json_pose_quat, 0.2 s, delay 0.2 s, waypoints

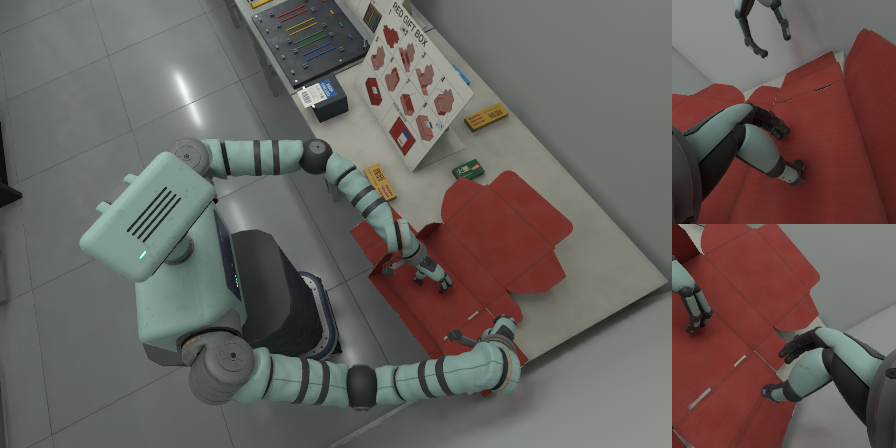R 623 -319 958, -5 7 -100, 92 40 -2, 44, tips 13 11 104, 18 68 105, 4 68 105. L 557 -165 866, -4 -26 -96, -78 62 -13, 44, tips 13 -11 101, 18 -67 105, 3 -68 106. Base. Camera 350 -337 1859, 1 40 -92, 95 -29 -11
{"right": {"position": [0.623, -0.319, 0.958], "rotation": [0.038, -0.548, -0.835, -0.015], "gripper": 0.044, "thumb": [0.013, 0.011, 0.104], "index": [0.018, 0.068, 0.105], "middle": [0.004, 0.068, 0.105]}, "left": {"position": [0.557, -0.165, 0.866], "rotation": [0.075, 0.424, -0.896, 0.111], "gripper": 0.044, "thumb": [0.013, -0.011, 0.101], "index": [0.018, -0.067, 0.105], "middle": [0.003, -0.068, 0.106]}, "base": [0.000, 0.000, 0.000]}

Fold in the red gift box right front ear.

{"right": {"position": [0.713, -0.315, 0.933], "rotation": [0.028, -0.544, -0.838, -0.018], "thumb": [0.013, 0.011, 0.105], "index": [0.017, 0.067, 0.106]}, "left": {"position": [0.556, -0.163, 0.859], "rotation": [0.074, 0.424, -0.896, 0.113], "gripper": 0.056, "thumb": [0.009, 0.001, 0.101], "index": [0.018, -0.069, 0.106], "middle": [0.003, -0.067, 0.106]}, "base": [0.000, 0.000, 0.001]}
